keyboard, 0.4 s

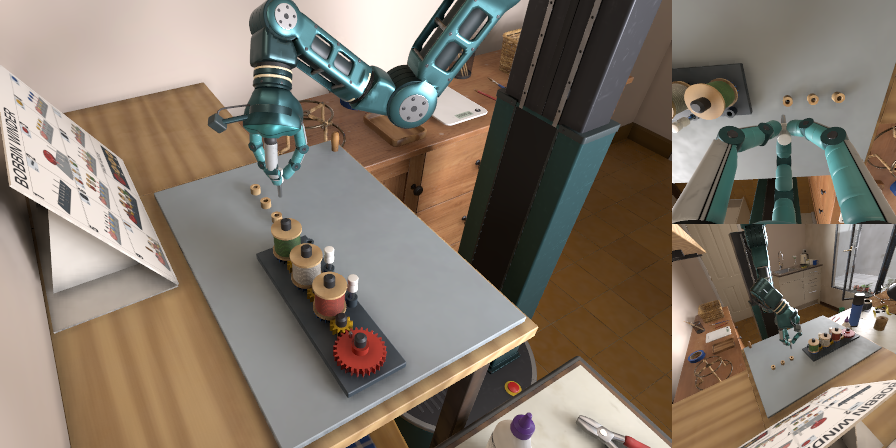R -93 493 693, 0 100 0, 6 0 100, 9, tips 0 -12 152, 11 6 152, -12 7 152. Base. Camera 1537, 1 66 75, 100 -1 0

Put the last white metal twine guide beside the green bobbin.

> d44 s67 q3 x9
